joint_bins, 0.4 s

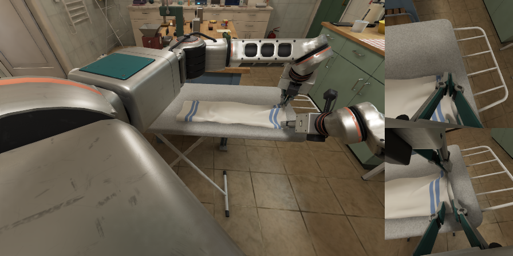R joints 91 1 -96 70 -127 47 22, 704 183 901, 48 56 -68, 74 -67 -3, 21. L joints 95 26 -89 70 -144 95 37, 789 255 930, 44 16 -88, 34 -94 0, 3. Torso joints 239. Camera 123 62 1329, 46 55 -69, 77 -64 0

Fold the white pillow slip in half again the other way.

129 126 127 130 125 130 132 15 128 128 128 128 128 128 128 7 128
